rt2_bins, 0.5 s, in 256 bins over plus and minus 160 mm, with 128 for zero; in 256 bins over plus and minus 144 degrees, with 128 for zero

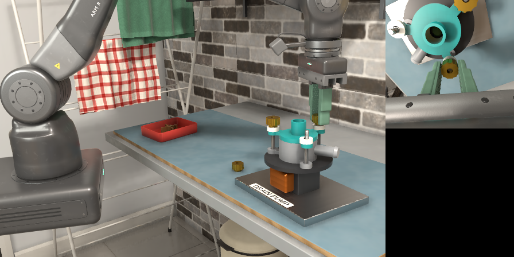R 623 -171 165, 0 0 -100, -5 100 0, 24. Camera 257 -953 408, 13 95 -29, 99 -16 -6

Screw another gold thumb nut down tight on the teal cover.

0 128 127 129 128 128 130 164
